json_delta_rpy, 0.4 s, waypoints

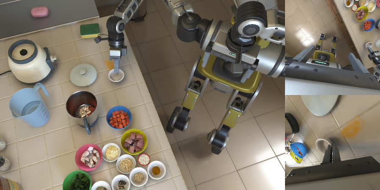R 225 -465 938, 42 18 -89, -81 -36 -46, 4. L 276 -43 1292, 0 0 -100, 0 -100 0, 110. Camera 768 -75 1941, -42 -20 -88, -44 90 1

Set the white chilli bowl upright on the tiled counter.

{"right": {"position": {"x": 0.0, "y": 0.0, "z": -11.0}, "rotation": {"roll": 0.1, "pitch": 0.0, "yaw": 0.0}, "grip": 0.00}, "left": {"position": {"x": -0.1, "y": 0.0, "z": 0.1}}}
